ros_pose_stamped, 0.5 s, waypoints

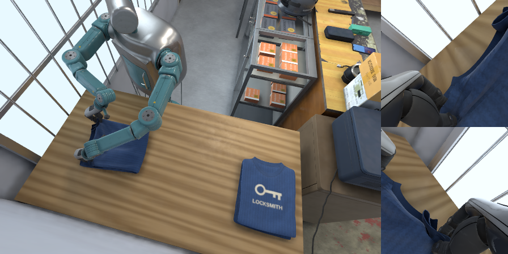R 499 44 80, 0 0 -100, 68 -73 0, 1, tips 15 34 124, 21 49 125, 1 51 124. L 671 158 24, 3 1 -100, -56 83 -1, 1, tips 15 -36 125, 21 -51 126, 6 -52 126. Base. Camera 633 774 1045, -40 -28 -87, -64 77 4
right_pose: {position: {x: 0.4990, y: 0.0443, z: 0.0800}, orientation: {x: -0.931, y: -0.365, z: 0.000, w: 0.000}}
right_gripper: {position: 0.0007}
right_thumb: {thumb_x: 0.0154, thumb_y: 0.0345, thumb_z: 0.1242}
right_index: {index_x: 0.0213, index_y: 0.0493, index_z: 0.1253}
right_middle: {middle_x: 0.0014, middle_y: 0.0511, middle_z: 0.1245}
left_pose: {position: {x: 0.6705, y: 0.1584, z: 0.0239}, orientation: {x: -0.292, y: 0.956, z: 0.002, w: 0.016}}
left_gripper: {position: 0.0008}
left_thumb: {thumb_x: 0.0151, thumb_y: -0.0356, thumb_z: 0.1247}
left_index: {index_x: 0.0213, index_y: -0.0513, index_z: 0.1257}
left_middle: {middle_x: 0.0059, middle_y: -0.0516, middle_z: 0.1259}
base: {forward: 0.0000, left: 0.0000, turn_left: 0.000}

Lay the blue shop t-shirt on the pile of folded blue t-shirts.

right_pose: {position: {x: 0.4990, y: 0.0442, z: 0.0800}, orientation: {x: -0.931, y: -0.365, z: 0.000, w: 0.000}}
right_gripper: {position: 0.0000}
right_thumb: {thumb_x: 0.0203, thumb_y: 0.0745, thumb_z: 0.1031}
right_index: {index_x: 0.0174, index_y: 0.0212, index_z: 0.1093}
right_middle: {middle_x: 0.0051, middle_y: 0.0390, middle_z: 0.1176}
left_pose: {position: {x: 0.6751, y: 0.1516, z: 0.0236}, orientation: {x: -0.292, y: 0.956, z: 0.002, w: 0.016}}
left_gripper: {position: 0.0595}
left_thumb: {thumb_x: 0.0151, thumb_y: -0.0057, thumb_z: 0.1237}
left_index: {index_x: 0.0212, index_y: -0.0825, index_z: 0.1248}
left_middle: {middle_x: 0.0041, middle_y: -0.0828, middle_z: 0.1249}
base: {forward: 0.0000, left: -0.0002, turn_left: 0.000}
